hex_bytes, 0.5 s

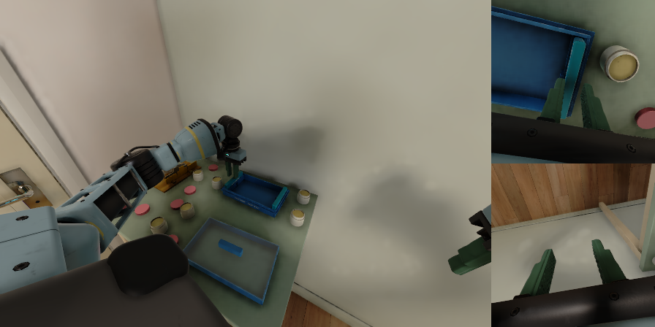R 348 259 114, 6 99 13, -89 0 46, 50. L -55 407 562, 1 100 -1, -85 1 53, 23. Base. Head 41 32. Camera 802, 0 53 85, 100 0 0

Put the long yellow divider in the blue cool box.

8008008008008008008C3920C927667EC8077A1D63800800800800800
